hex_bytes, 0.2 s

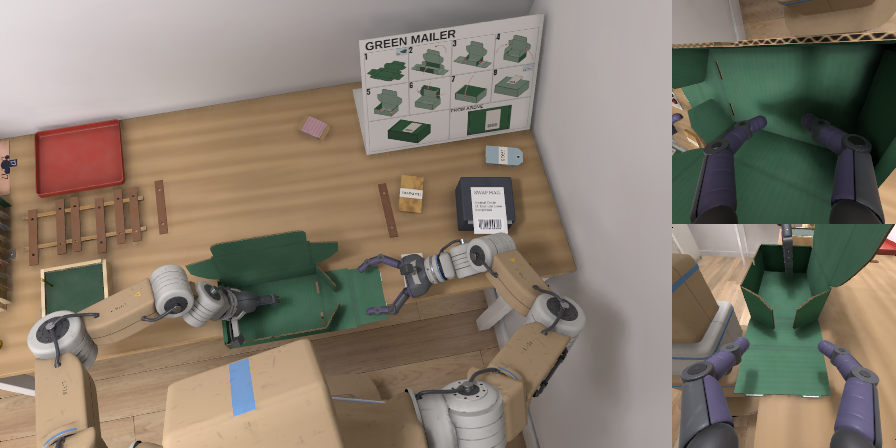R 74 1383 356, -87 47 -15, -17 0 99, 81, tips 0 -49 146, 0 49 147. L -163 1397 323, 38 90 20, -90 41 -16, 40, tips 0 29 145, 0 -28 147. Base. Camera 1438, 0 94 35, 100 0 0

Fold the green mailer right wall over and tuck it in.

8417FF9B78008008005C48008008008008008007F983785B800800800ADB800800800800800800800800800
